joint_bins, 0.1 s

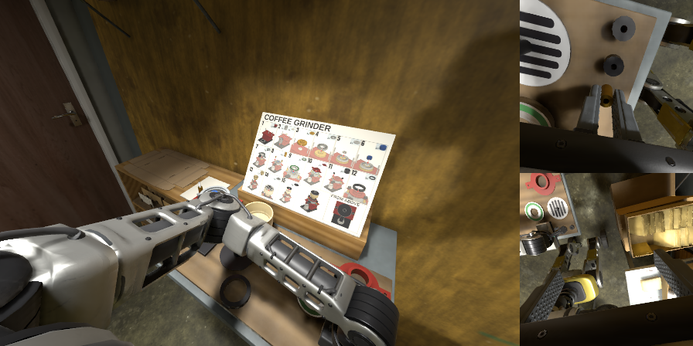R joints 169 48 -126 95 -40 115 -139, 301 -278 541, 0 0 -100, 0 -100 0, 110. L joints 62 11 -97 107 60 -87 6, 286 -26 36, 0 -1 -100, -100 3 0, 15. Torso joints 476. Base. Camera 117 45 549, 72 43 -54, 51 -86 0

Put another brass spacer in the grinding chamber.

128 128 128 128 128 128 128 255 130 134 130 132 130 128 126 0 128 128 128 128
